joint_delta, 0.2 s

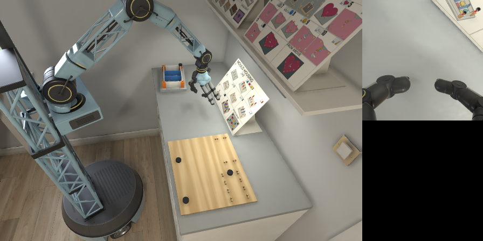R joints 14 48 4 90 -4 42 69, 787 -140 93, 1 0 -100, 23 -97 0, 39, tips 0 -32 158, 30 125 157, 0 30 160, -30 124 157. Torso joints 599. Camera 50 -967 966, 41 57 -71, 82 -57 1

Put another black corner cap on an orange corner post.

R539492479517522491506501t500500500i500500500m500500500r500500500
